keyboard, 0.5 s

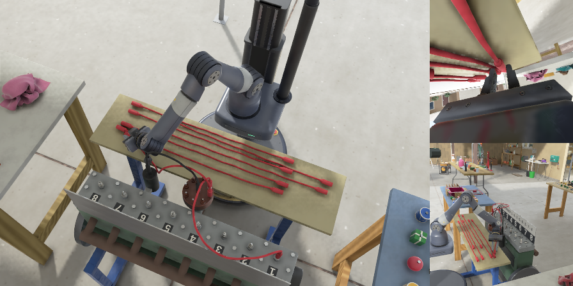R -297 1391 828, -53 64 56, -72 1 -69, 23. Base. Camera 1419, 4 87 50, 100 -4 0

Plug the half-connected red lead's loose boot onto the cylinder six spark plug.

> a5 f3 s5 x4
